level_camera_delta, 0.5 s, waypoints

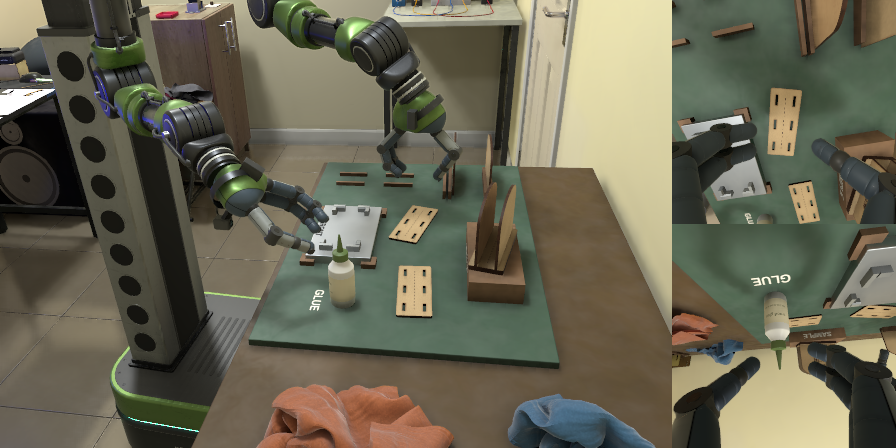R -61 433 749, 81 57 -14, 18 0 98, 52, tips 0 -35 145, 12 34 146, -12 34 146. L 123 457 976, 0 100 0, 90 0 -44, 54, tips 0 36 134, 12 -35 135, -12 -35 135. Base. Camera 561, -3 49 87, 100 5 0

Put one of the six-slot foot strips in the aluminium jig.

R500546499500500500501t500500499i500501500m500501500 L499550499500500500501t500500500i500500500m500500500 B500500500
